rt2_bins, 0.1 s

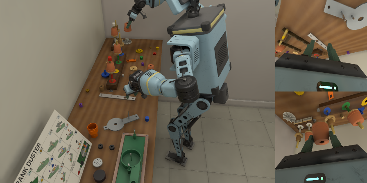R 624 -117 1105, 42 19 -89, -41 91 0, 52. L 249 445 957, 35 -21 -91, 52 86 0, 44. Base. Camera -331 1301 1877, 40 -64 -65, -86 -51 -2

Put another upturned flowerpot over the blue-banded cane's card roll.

0 134 141 135 128 128 128 146 112 132 116 128 126 115 154 128 128 128
